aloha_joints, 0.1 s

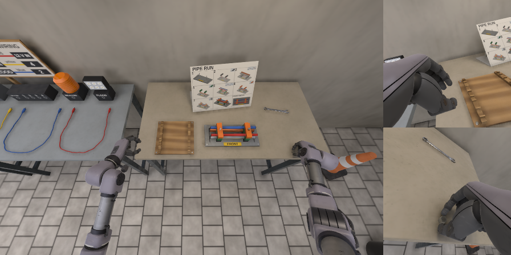R joints 18 34 49 37 -36 -4, 490 -626 9, 0 0 -100, 94 -35 0, 8, tips 15 30 124, 22 63 125, 5 44 74, -11 40 66, -27 38 59. L joints -13 17 116 28 -42 18, 475 273 153, 34 -41 -84, -94 -15 -31, 26, tips 15 -26 124, 22 -67 125, 5 -68 125, -11 -40 66, -27 -37 60. Torso joints 608. Base. Head 0 63. Camera 223 0 853, 45 0 -89, 0 -100 0
[-0.234, 0.293, 2.032, 0.481, -0.731, 0.313, 0.27, 0.015, -0.026, 0.124, 0.022, -0.067, 0.125, 0.005, -0.068, 0.125, -0.011, -0.040, 0.066, -0.027, -0.037, 0.060, 0.307, 0.601, 0.849, 0.643, -0.630, -0.067, 0.08, 0.015, 0.030, 0.124, 0.022, 0.063, 0.125, 0.005, 0.044, 0.074, -0.011, 0.040, 0.066, -0.027, 0.038, 0.059, 0.608, 0.000, 0.000, 0.000, -0.001, 1.099]

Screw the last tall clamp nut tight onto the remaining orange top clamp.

[-0.234, 0.293, 2.032, 0.481, -0.731, 0.313, 0.27, 0.015, -0.026, 0.124, 0.023, -0.067, 0.125, 0.005, -0.068, 0.125, -0.012, -0.040, 0.065, -0.027, -0.037, 0.060, 0.306, 0.601, 0.849, 0.643, -0.631, -0.067, 0.03, 0.015, 0.034, 0.124, 0.022, 0.059, 0.125, 0.005, 0.044, 0.073, -0.011, 0.040, 0.066, -0.027, 0.038, 0.059, 0.608, 0.000, 0.000, 0.000, -0.001, 1.099]
